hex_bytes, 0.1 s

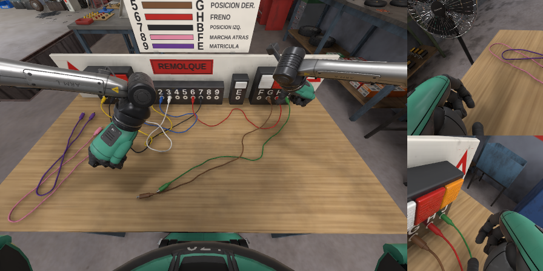R 308 349 426, 4 97 22, 97 -9 23, 12, tips 17 27 106, 17 66 108, 6 43 72, -10 41 63, -21 39 57. L -241 354 205, -22 96 16, 61 1 79, 13, tips 17 -27 107, 17 -67 108, 6 -44 74, -10 -40 66, -21 -39 60. Base. Head 0 46. Camera 451, 0 79 61, 100 0 0

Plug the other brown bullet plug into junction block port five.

6DF7EB7538898296C9DE28008008008008008008008008008008008008008008007367BC81687F800655DCD800800800800800800800800800800800800800800800800800800800800
